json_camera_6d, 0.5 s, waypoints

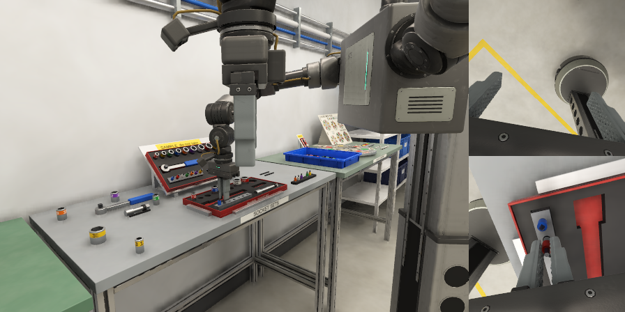R -36 139 991, 2 98 19, -74 -11 67, 11. L 17 -12 355, 2 98 18, 9 -19 98, 110. Base. Camera 1255, -2 -98 -18
{"right": {"position": [-0.036, 0.139, 0.991], "rotation": [-0.676, 0.151, -0.721, -0.737, -0.112, 0.667], "gripper": 0.011}, "left": {"position": [0.017, -0.012, 0.355], "rotation": [-0.996, 0.003, 0.091, 0.089, -0.185, 0.979], "gripper": 0.110}, "base": [0.000, 0.000, 0.000]}

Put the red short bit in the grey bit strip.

{"right": {"position": [-0.036, 0.151, 0.994], "rotation": [-0.676, 0.150, -0.721, -0.737, -0.111, 0.667], "gripper": 0.021}, "left": {"position": [0.017, -0.012, 0.356], "rotation": [-0.996, 0.003, 0.091, 0.089, -0.185, 0.979], "gripper": 0.110}, "base": [0.000, 0.000, 0.000]}
